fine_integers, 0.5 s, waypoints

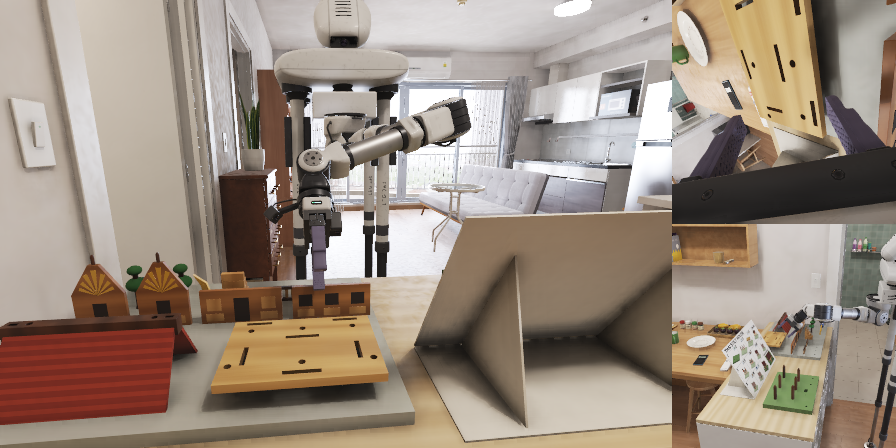R 798 -109 135, 68 1 -73, -73 -1 -68, 80. Base. Camera 1323 -125 344, -97 8 -23, 9 100 -1
79798,-10931,13494,-17891,17718,-6968,8003,0,0,0

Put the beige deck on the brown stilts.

81816,-15833,10747,-17285,17088,-7634,8003,0,4,0
